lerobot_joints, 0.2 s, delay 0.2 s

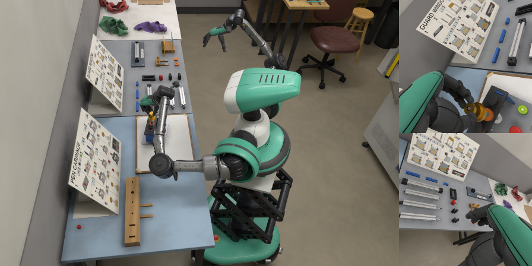R joints 126 93 -71 105 -87 97 -168, 404 -459 328, 0 1 -100, 100 0 0, 96, tips 15 -12 123, 21 106 124, 4 106 125, -13 107 122, -28 104 102. L joints 86 23 -60 101 48 -94 51, 555 1 172, 1 0 -100, -98 21 -1, 14, tips 16 -31 124, 24 -61 126, 6 -60 125, -10 -43 56, -22 -42 51. Torso joints 199. Base. Camera -44 1011 1286, 21 -65 -73, -92 -38 6
{"right_j1.pos": 125.6, "right_j2.pos": 93.3, "right_j3.pos": -70.5, "right_j4.pos": 105.1, "right_j5.pos": -86.9, "right_j6.pos": 97.5, "right_j7.pos": -167.7, "right_grip.pos": 100, "right_thumb_x.pos": 15.0, "right_thumb_y.pos": -12.0, "right_thumb_z.pos": 123.1, "right_index_x.pos": 21.1, "right_index_y.pos": 105.7, "right_index_z.pos": 124.2, "right_middle_x.pos": 3.9, "right_middle_y.pos": 106.3, "right_middle_z.pos": 125.3, "right_ring_x.pos": -12.5, "right_ring_y.pos": 106.7, "right_ring_z.pos": 121.6, "right_little_x.pos": -28.1, "right_little_y.pos": 104.4, "right_little_z.pos": 102.2, "left_j1.pos": 85.6, "left_j2.pos": 23.0, "left_j3.pos": -59.5, "left_j4.pos": 101.2, "left_j5.pos": 48.1, "left_j6.pos": -94.3, "left_j7.pos": 51.1, "left_grip.pos": 15, "left_thumb_x.pos": 16.3, "left_thumb_y.pos": -31.4, "left_thumb_z.pos": 124.3, "left_index_x.pos": 24.4, "left_index_y.pos": -60.6, "left_index_z.pos": 125.9, "left_middle_x.pos": 6.2, "left_middle_y.pos": -60.3, "left_middle_z.pos": 124.8, "left_ring_x.pos": -10.2, "left_ring_y.pos": -42.6, "left_ring_z.pos": 55.8, "left_little_x.pos": -22.1, "left_little_y.pos": -41.6, "left_little_z.pos": 50.7, "t1.pos": 199.2, "forward.pos": 0.0, "left.pos": 0.0, "turn_left.pos": 0.0}

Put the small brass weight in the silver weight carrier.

{"right_j1.pos": 125.6, "right_j2.pos": 93.3, "right_j3.pos": -70.5, "right_j4.pos": 105.1, "right_j5.pos": -86.9, "right_j6.pos": 97.5, "right_j7.pos": -167.7, "right_grip.pos": 100, "right_thumb_x.pos": 14.9, "right_thumb_y.pos": -12.0, "right_thumb_z.pos": 123.1, "right_index_x.pos": 21.1, "right_index_y.pos": 105.6, "right_index_z.pos": 124.3, "right_middle_x.pos": 3.9, "right_middle_y.pos": 106.3, "right_middle_z.pos": 125.3, "right_ring_x.pos": -12.6, "right_ring_y.pos": 106.7, "right_ring_z.pos": 121.6, "right_little_x.pos": -28.2, "right_little_y.pos": 104.3, "right_little_z.pos": 102.2, "left_j1.pos": 84.6, "left_j2.pos": 23.2, "left_j3.pos": -60.0, "left_j4.pos": 101.3, "left_j5.pos": 47.2, "left_j6.pos": -93.4, "left_j7.pos": 51.2, "left_grip.pos": 0, "left_thumb_x.pos": 16.3, "left_thumb_y.pos": -43.4, "left_thumb_z.pos": 121.3, "left_index_x.pos": 22.9, "left_index_y.pos": -53.5, "left_index_z.pos": 123.7, "left_middle_x.pos": 6.0, "left_middle_y.pos": -56.1, "left_middle_z.pos": 123.1, "left_ring_x.pos": -10.6, "left_ring_y.pos": -42.1, "left_ring_z.pos": 56.3, "left_little_x.pos": -21.5, "left_little_y.pos": -41.8, "left_little_z.pos": 51.4, "t1.pos": 199.2, "forward.pos": 0.0, "left.pos": 0.1, "turn_left.pos": 0.0}
